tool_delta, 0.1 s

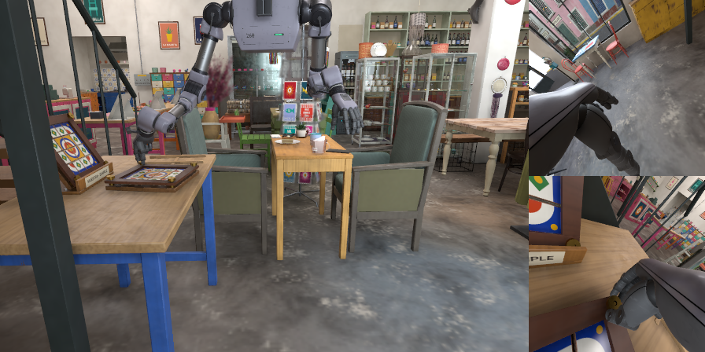R -540 329 1435, 0 100 -2, -60 1 80, 20, tips 15 27 125, 22 63 126, 5 62 125, -12 42 56, -28 39 52. L 292 179 1291, 0 100 0, -36 0 93, 96, tips 15 12 123, 26 -105 124, 5 -106 125, -16 -106 122, -40 -102 103. Base. Camera 1162, 0 27 96, 100 1 0

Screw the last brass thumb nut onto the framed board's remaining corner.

R499499500499499552485t501513496i499492498m500493497r500499501l500500500 L500500500i500500500m500500500 B500500500
